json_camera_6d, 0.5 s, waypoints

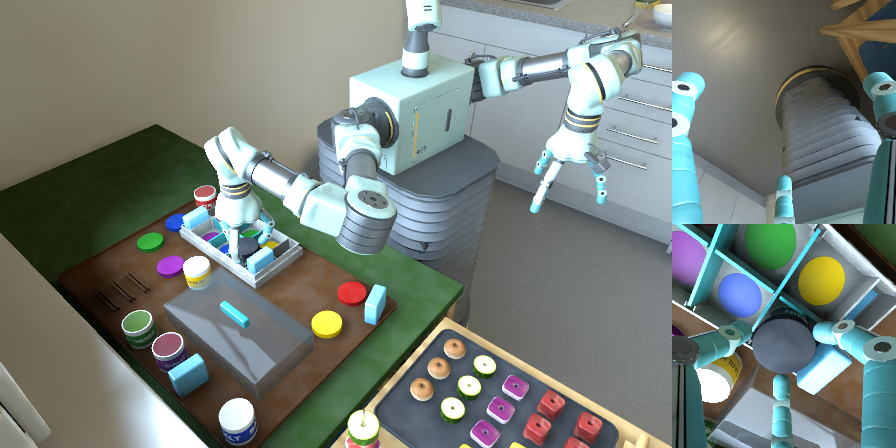R -197 44 1059, -2 73 68, 81 41 -42, 63, tips 0 -40 146, 33 19 146, -36 18 146. L 462 -69 1018, 2 77 64, -77 42 -48, 142, tips 0 82 147, 71 -41 147, -71 -41 147. Base. Camera 1547, -2 -77 -63
{"right": {"position": [-0.197, 0.044, 1.059], "rotation": [0.587, -0.542, 0.601, 0.809, 0.410, -0.421], "gripper": 0.063, "thumb": [0.000, -0.040, 0.146], "index": [0.033, 0.019, 0.146], "middle": [-0.036, 0.018, 0.146]}, "left": {"position": [0.462, -0.069, 1.018], "rotation": [0.639, 0.477, -0.603, -0.769, 0.420, -0.483], "gripper": 0.142, "thumb": [0.000, 0.082, 0.147], "index": [0.071, -0.041, 0.147], "middle": [-0.071, -0.041, 0.147]}, "base": [0.000, 0.000, 0.000]}

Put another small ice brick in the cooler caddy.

{"right": {"position": [-0.138, 0.043, 1.019], "rotation": [0.763, -0.442, 0.472, 0.647, 0.522, -0.556], "gripper": 0.064, "thumb": [0.000, -0.039, 0.147], "index": [0.034, 0.020, 0.146], "middle": [-0.034, 0.019, 0.147]}, "left": {"position": [0.462, -0.070, 1.018], "rotation": [0.640, 0.478, -0.602, -0.768, 0.420, -0.482], "gripper": 0.142, "thumb": [0.000, 0.082, 0.147], "index": [0.071, -0.041, 0.147], "middle": [-0.071, -0.041, 0.147]}, "base": [0.000, 0.000, 0.000]}
